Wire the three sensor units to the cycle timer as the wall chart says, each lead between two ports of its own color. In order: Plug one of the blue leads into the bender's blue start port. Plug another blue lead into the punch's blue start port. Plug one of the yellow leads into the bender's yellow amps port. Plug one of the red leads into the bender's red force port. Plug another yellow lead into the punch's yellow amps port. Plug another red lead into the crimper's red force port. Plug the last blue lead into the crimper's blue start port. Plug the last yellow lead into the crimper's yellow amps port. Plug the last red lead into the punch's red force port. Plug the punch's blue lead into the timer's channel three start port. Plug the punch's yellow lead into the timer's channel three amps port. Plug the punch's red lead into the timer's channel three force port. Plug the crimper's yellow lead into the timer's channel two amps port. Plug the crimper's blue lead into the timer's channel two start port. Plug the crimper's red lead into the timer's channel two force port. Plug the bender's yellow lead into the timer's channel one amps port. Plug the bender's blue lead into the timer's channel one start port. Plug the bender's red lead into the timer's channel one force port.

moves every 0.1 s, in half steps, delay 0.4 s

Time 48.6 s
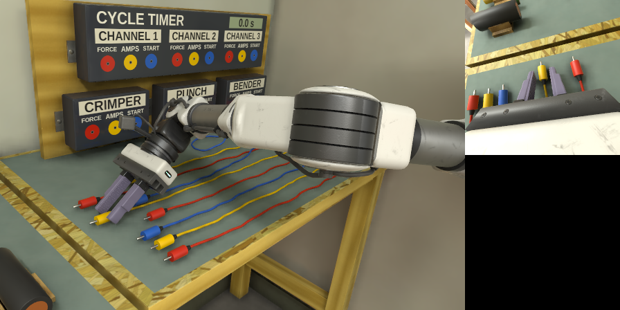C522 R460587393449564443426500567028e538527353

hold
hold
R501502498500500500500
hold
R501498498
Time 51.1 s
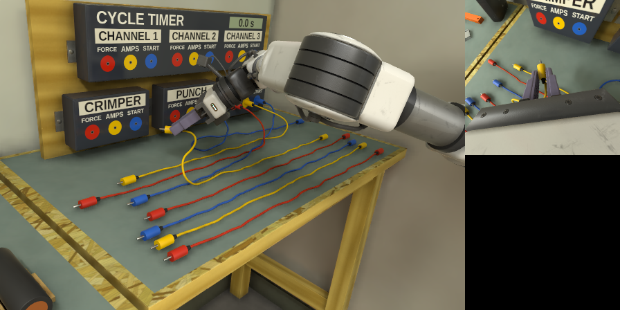C522 R481565455424564504506500600015e537515364

R544504602502538501500e492510546
R538508600502536501500
R517518590500536500500
R492528576500534500500
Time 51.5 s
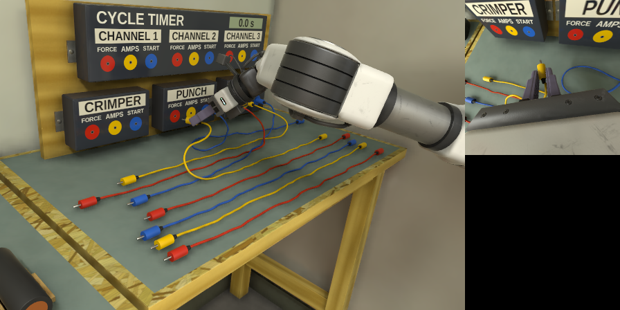C522 R490566478428565525534500594015e534517374

R477526554501524498500
R473516534501512498500
R479506518500504500500
R489502509
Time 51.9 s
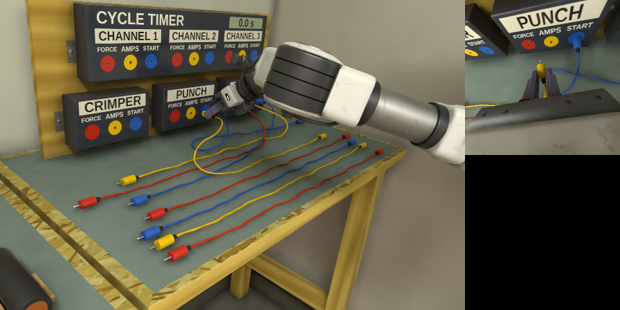C522 R497568499437564544558501582015e532520384

R495500503
hold
hold
hold
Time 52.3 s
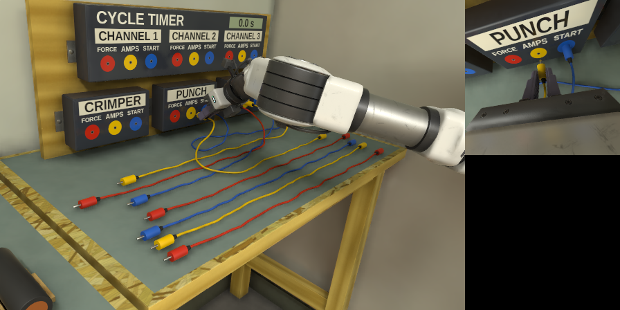C522 R493572508443565551567500574015e531525389

R493502502
R486504507
R485504511
R485502514
R483500517
